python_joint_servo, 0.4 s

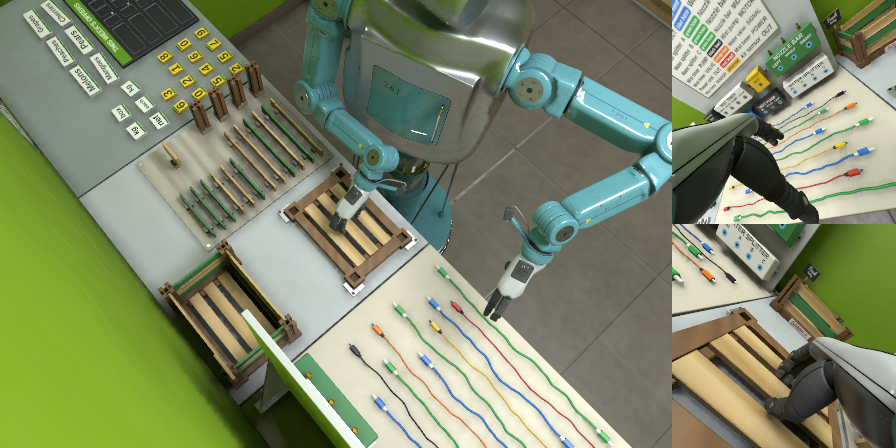R joints 17 8 -65 106 -28 -97 78, 361 -23 25, 12 -2 -99, 94 -31 12, 29, tips 16 24 124, 24 68 126, 7 68 126. L joints 30 92 -36 127 60 -53 47, 407 389 219, 0 0 -100, -100 0 0, 96, tips 15 12 123, 21 -106 124, 4 -106 125. Torso joints 411. Base. Camera 901 242 1476, -33 -18 -92, -49 87 0
right.servo_j([0.302, 0.135, -1.134, 1.852, -0.483, -1.699, 1.358])
right.gripper.move(0.029)
right.move_thumb(0.016, 0.024, 0.124)
right.move_index(0.024, 0.068, 0.126)
right.move_middle(0.007, 0.068, 0.126)
left.servo_j([0.527, 1.611, -0.633, 2.216, 1.041, -0.925, 0.817])
left.gripper.move(0.096)
left.move_thumb(0.015, 0.012, 0.123)
left.move_index(0.021, -0.106, 0.124)
left.move_middle(0.004, -0.106, 0.125)
torso.move(0.411)
base.move(0.000, 0.000, 0.000)

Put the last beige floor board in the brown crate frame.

right.servo_j([0.310, 0.130, -1.126, 1.885, -0.481, -1.732, 1.332])
right.gripper.move(0.036)
right.move_thumb(0.016, 0.019, 0.124)
right.move_index(0.024, 0.069, 0.126)
right.move_middle(0.007, 0.069, 0.126)
